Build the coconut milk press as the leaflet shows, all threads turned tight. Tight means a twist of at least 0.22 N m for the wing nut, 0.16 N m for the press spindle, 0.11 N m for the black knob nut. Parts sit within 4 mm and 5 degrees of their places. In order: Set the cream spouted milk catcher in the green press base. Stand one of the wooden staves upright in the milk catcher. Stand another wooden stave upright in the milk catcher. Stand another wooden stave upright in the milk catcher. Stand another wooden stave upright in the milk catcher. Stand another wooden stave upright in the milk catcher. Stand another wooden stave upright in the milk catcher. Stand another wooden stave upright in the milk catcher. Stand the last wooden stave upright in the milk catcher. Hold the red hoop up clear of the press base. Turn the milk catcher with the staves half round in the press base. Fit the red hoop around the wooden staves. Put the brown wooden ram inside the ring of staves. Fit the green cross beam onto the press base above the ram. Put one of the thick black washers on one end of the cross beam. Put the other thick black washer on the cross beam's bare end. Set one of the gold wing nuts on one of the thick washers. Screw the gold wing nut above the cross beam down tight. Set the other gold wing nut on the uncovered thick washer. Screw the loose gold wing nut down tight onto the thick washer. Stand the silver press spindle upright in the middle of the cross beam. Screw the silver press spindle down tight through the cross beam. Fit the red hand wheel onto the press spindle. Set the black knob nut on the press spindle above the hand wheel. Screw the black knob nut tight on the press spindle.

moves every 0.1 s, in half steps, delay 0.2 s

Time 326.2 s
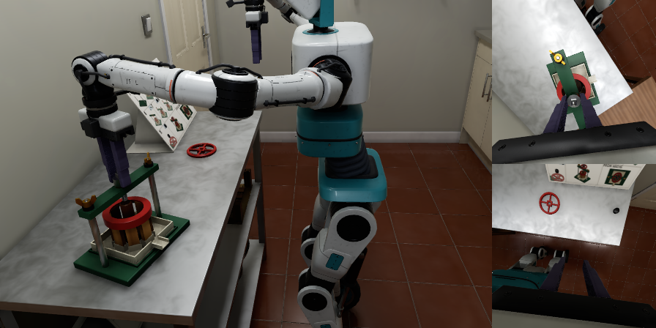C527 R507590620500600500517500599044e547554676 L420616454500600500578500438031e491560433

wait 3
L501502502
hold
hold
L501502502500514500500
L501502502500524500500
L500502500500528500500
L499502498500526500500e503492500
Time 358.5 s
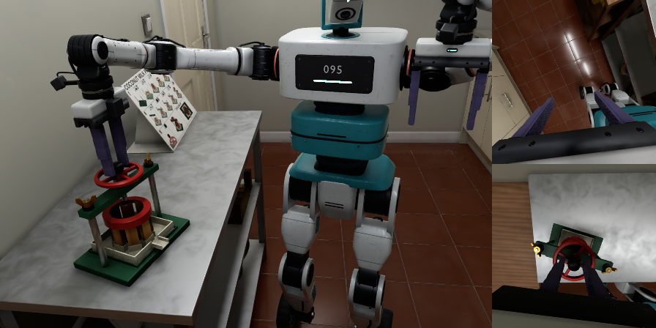C527 R420607454500600500521500598044e440560524 L599590448500600499409500541101e670546456

R500502500500392500500
R500500500500392500500e501498502
R500500500500392500500
R502498499500392500500
R500500500500392500500
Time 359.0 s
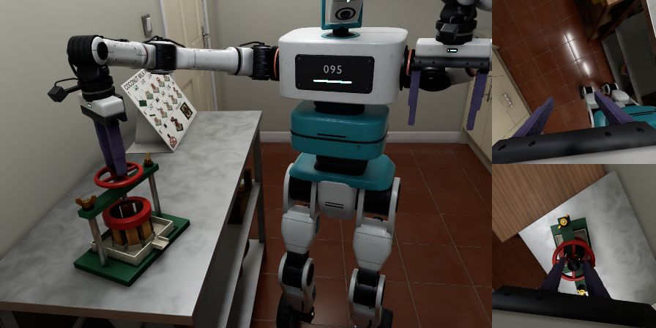C527 R420607454500600500420500560044e440560524 L599590448500600499409500541101e670546456

R500500500498392501500e498496504
R500500500498392501500
R500498500500392500500
R500500500501392502500
R500502500501392502500
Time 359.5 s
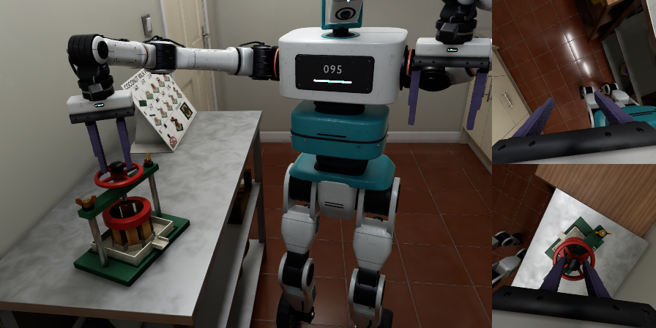C527 R420607454501600500408500461044e440560524 L599590448500600499409500541101e670545456

R498502501500392500500e500498503
R500500500499392498500
R500498500498392501500
R500500500498392501500
R500500500500392500500e501496502
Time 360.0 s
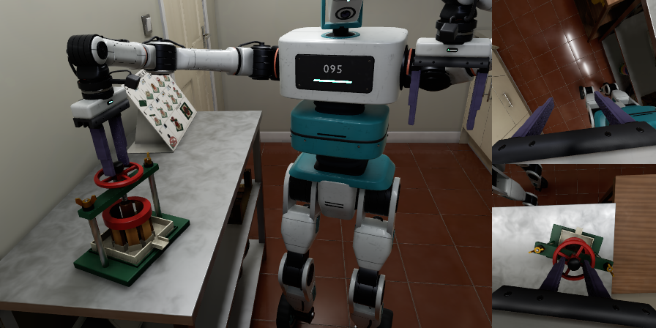C527 R420607454500600500476500403044e440560524 L599590448500600499409500541101e670545456

R500500500500396500473
R500500500500410500500
R500500500500430500500
R500500500500462500500
R500500500500488500500
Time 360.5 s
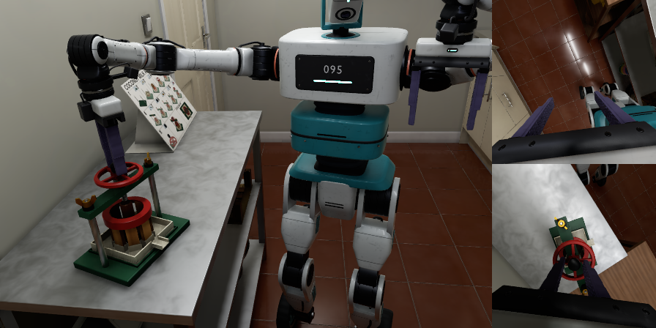C527 R420607454500600500569500427034e440561524 L599590448500600499409500541101e670546456

hold
hold
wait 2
R500500500500546500500
R500500500500592500500e500496503
R500500500500606500500
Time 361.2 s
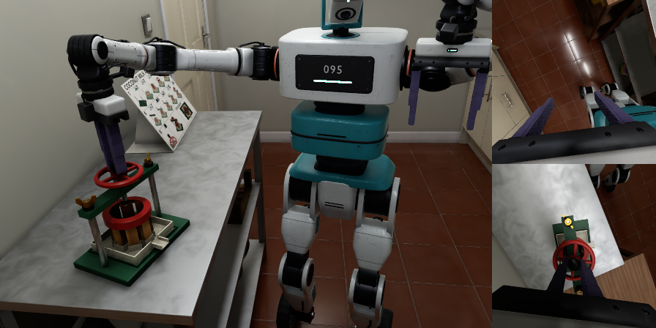C527 R420607454500600500562500421028e440561524 L599590448500600499409500541101e670546456

R500500500500608500500
R500500500500608500500
R500500500500608500500e500498500
R500500500500608500500
R500500500500608500500
